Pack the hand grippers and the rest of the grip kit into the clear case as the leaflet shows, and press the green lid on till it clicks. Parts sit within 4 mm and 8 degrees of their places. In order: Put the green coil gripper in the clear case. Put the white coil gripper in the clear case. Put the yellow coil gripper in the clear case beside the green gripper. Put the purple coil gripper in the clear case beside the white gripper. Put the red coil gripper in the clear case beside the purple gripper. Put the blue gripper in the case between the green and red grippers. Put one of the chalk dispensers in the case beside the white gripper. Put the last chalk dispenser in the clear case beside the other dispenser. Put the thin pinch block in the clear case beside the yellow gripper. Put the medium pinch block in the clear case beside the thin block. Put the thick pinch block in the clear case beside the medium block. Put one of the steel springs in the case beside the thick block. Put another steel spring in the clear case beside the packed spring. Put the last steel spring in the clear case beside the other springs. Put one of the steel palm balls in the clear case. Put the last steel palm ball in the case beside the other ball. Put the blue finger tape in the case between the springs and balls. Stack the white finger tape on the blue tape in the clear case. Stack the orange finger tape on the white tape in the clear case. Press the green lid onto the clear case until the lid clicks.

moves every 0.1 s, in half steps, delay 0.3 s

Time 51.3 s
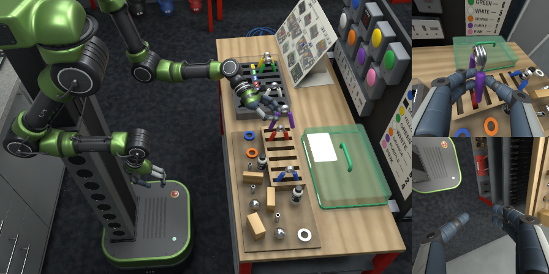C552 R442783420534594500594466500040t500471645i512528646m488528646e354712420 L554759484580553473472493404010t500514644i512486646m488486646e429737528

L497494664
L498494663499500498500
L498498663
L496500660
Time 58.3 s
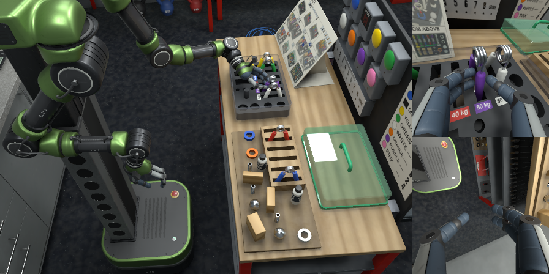C552 R442783420534594500594466500040t500471645i512528646m488528646e354712420 L553788551581552474473495404018t500518645i512483647m488483646e439734544

L470464445501496502500i500498500
L486472403503492500500
L495480369504488502500
L501486350506486501500
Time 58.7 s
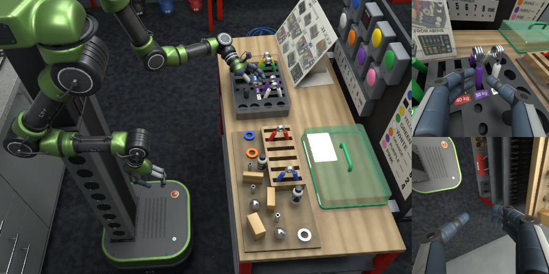C552 R442783420534594500594466500040t500471645i512528646m488528646e354712419 L546782551581552474473495404020t500520645i512482646m488482646e430736539

L504490340506484501500
L503494339504484499500
L502496337504482499500
L502498337504482499500
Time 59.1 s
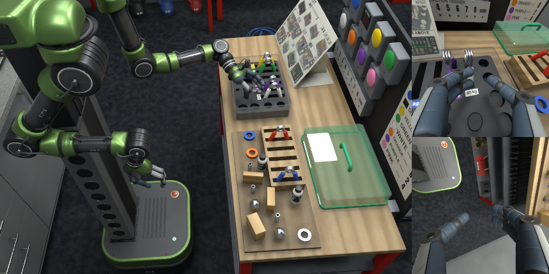C552 R442783420534594500594466500040t500471645i512528646m488528646e354712419 L545779530582554482480497402022t500520645i512481647m488481647e420738532

L500502338504484499500
L502502347503486498500
L501506363503490498500
L501506387503492498500
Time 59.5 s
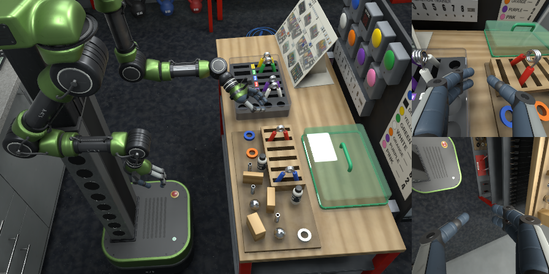C552 R442783420534594500594466500040t500471645i512528646m488528646e354712419 L546779503583555492491500400023t500521645i512481647m488481647e416738530

L499510418
L499508448
hold
hold
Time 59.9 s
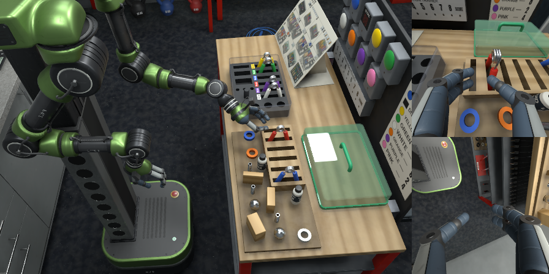C552 R442783420534594500594466500040t500471645i512528646m488528646e354712419 L546780481584555499497503400023t500521645i512481647m488481647e420738528

hold
hold
hold
hold
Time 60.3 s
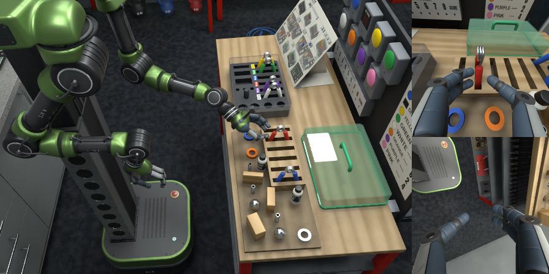C552 R442783420534594500594466500040t500471645i512528646m488528646e354712420 L546781476584554500498503400023t500521645i512481647m488481647e421738527

hold
L500500503
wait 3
L507508500497498500500
L516516501
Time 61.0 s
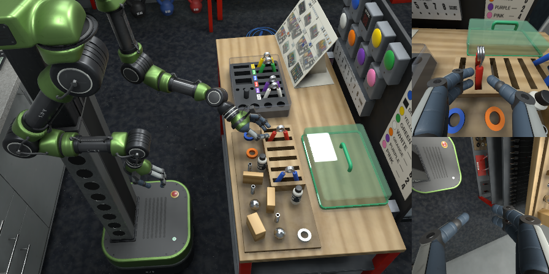C552 R442783420534594500594466500040t500471645i512528646m488528646e354712420 L546781477584554499497503400023t500521645i512481647m488481647e421738527

L527522503497498500500
L531522502497498500500
L528520501
L526516501t500497500i500505500m500504500
Lt500496500m500505500
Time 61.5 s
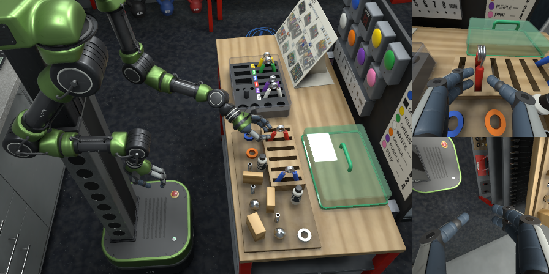C552 R442783420534594500594466500040t500471645i512528646m488528646e354712420 L549784477584554500499501400023t500521645i512481647m488481647e424738526

Li500506500
Lt500496500i500506500m500505500
Lt500496500i500501499m500501500
Lt500501500i500502499
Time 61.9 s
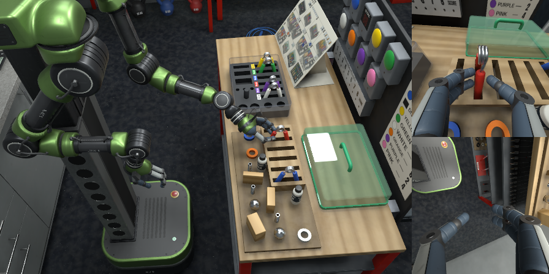C552 R442783420534594500594466500040t500471645i512528646m488528646e354712420 L553787477584554500499501400017t500518645i512484647m488484647e428737525

Lt500493497i500507497m500506498
Lt500486493i500514495m500513495
L500496500t500480490i500518492m500517492
L500478500t500481491m500516493
L499456498i500517493
L497434500t500482492
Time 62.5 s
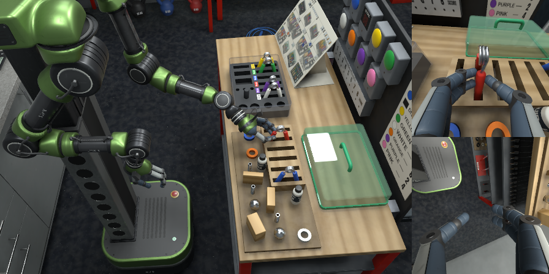C552 R442783420534594500594466500040t500471645i512528646m488528646e354712420 L553787477584554500499501400011t500515644i512487647m488486646e428737525

L497418502
L498396514
L499380533
L499384570
